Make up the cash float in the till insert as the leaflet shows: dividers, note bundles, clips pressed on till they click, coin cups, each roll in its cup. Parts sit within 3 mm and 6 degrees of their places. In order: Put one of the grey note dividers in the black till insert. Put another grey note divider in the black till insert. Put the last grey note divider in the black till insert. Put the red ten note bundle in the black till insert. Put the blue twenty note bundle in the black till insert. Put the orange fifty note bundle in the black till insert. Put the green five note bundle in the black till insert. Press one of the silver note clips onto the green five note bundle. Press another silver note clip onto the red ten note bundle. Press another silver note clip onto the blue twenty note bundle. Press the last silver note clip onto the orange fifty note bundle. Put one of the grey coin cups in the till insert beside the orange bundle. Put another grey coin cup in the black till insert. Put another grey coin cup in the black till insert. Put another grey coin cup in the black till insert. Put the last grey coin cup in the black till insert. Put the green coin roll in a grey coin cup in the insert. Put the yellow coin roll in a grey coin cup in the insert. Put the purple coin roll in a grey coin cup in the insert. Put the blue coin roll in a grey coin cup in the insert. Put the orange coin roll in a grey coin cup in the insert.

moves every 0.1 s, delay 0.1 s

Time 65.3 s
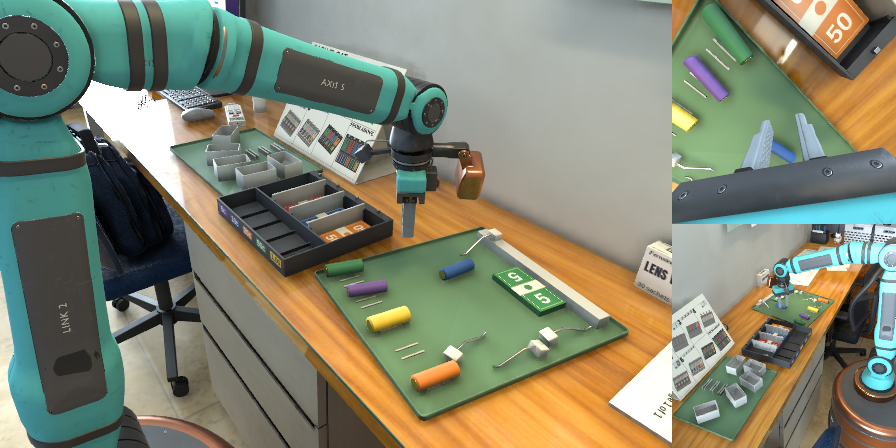C530 R538618452502600500515499599030

R574500465500543500500
R573500466500543500500
R572502466500542500500
R566509469500538500500
R558518473500533500500
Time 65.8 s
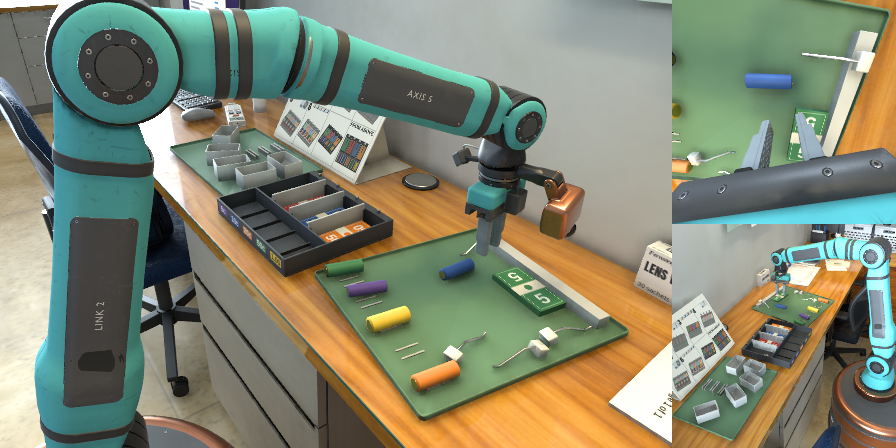C530 R571619437501600500573499568030

R542521481500524500500
R526518488500516500500
R511510495
R504504498
hold
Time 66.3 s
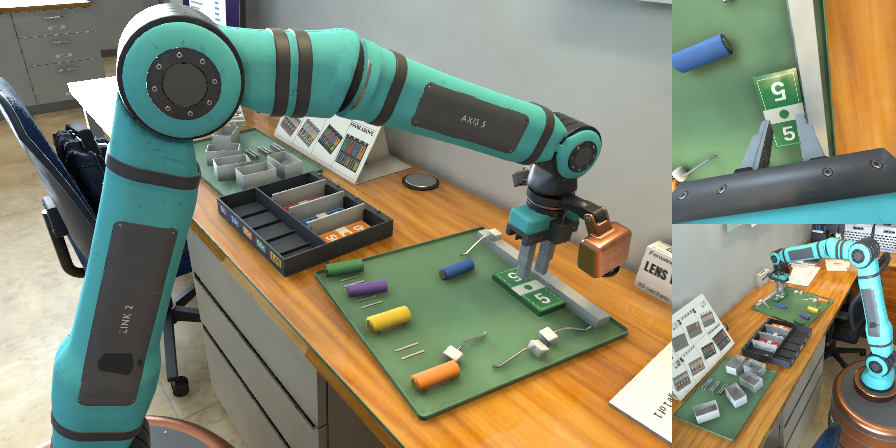C530 R586627431500600500590500544030

hold
R499499500
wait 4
R498499500
hold
hold
hold
R499502500499501500500
R499507501
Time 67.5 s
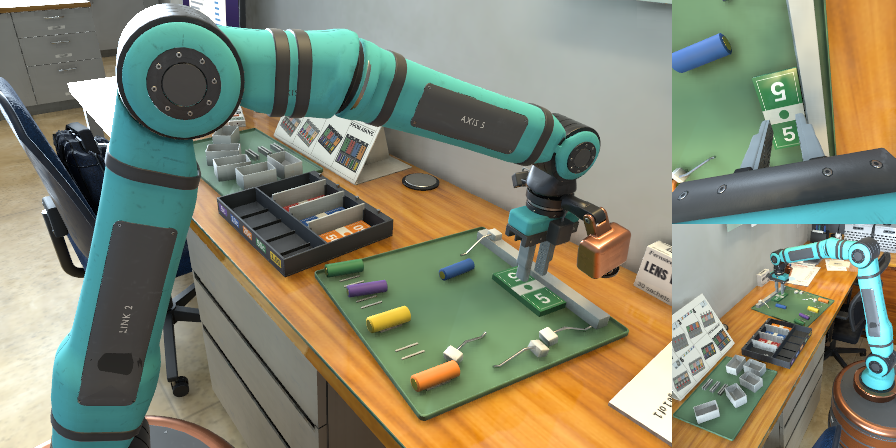C530 R586627431500600500590500544030

R499513501
R499516500
R499514499
R499509499
R496504498
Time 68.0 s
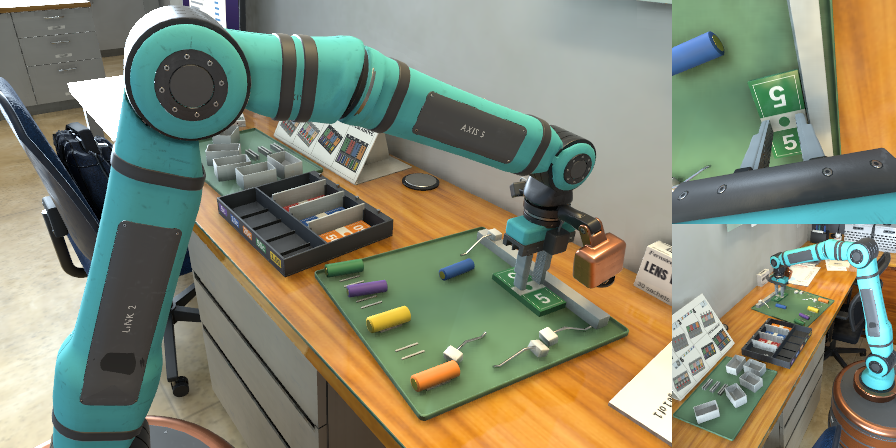C530 R586632431500600499590500543030

R492501496
R489501495
R489501495
hold
hold
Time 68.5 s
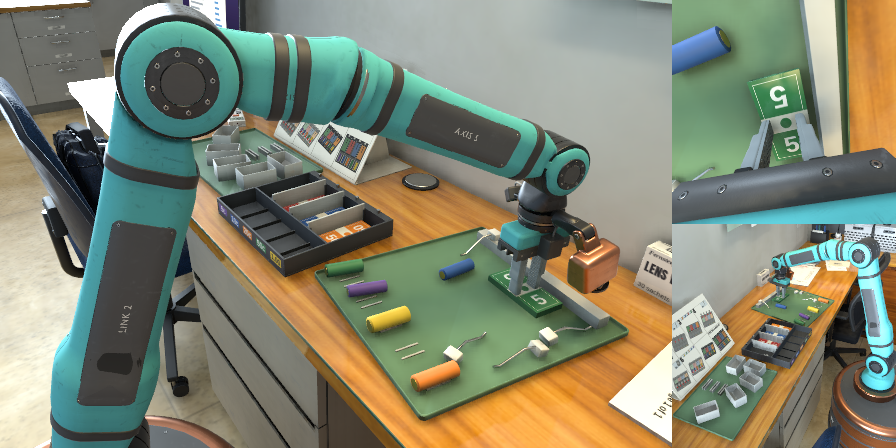C530 R583633429500600499590500543030

hold
R498492500
R498484500
R496478505495500497500
R493480511488500494500
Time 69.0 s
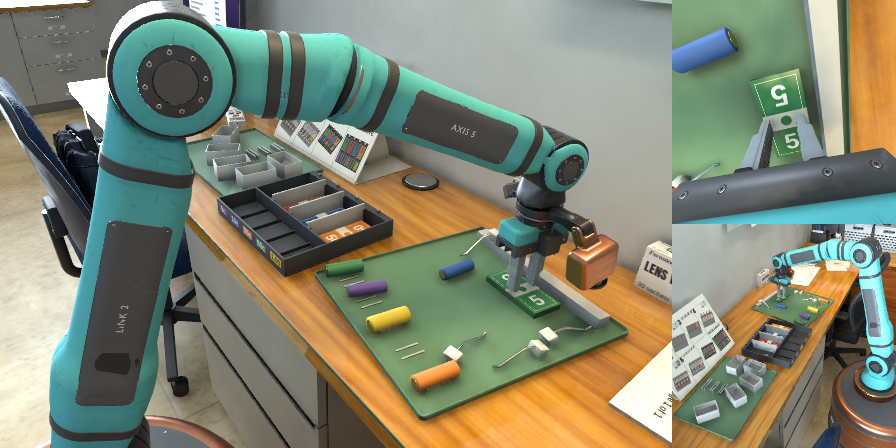C530 R582630429500600499590500543030

R489487521479500490500
R487492527474500488539
R488495525476500489500
R491497518482500491500
R495498508
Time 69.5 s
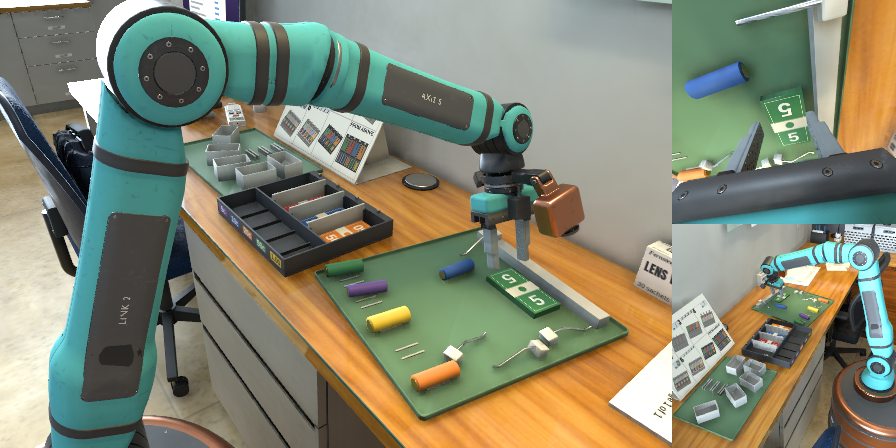C530 R578626438515594468590500543066

R498499503496500498500
hold
hold
hold
hold
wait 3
